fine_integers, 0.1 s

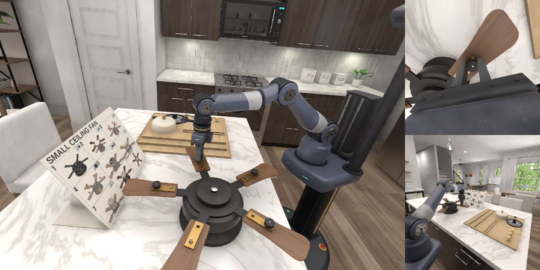R 702 -46 141, 1 0 -100, -63 -77 0, 26. Base. Camera 992 588 614, -37 -80 -47, -92 39 7
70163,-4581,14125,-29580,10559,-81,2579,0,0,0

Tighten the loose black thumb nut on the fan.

69991,-4474,14049,-26054,17505,110,1771,-9,-6,0
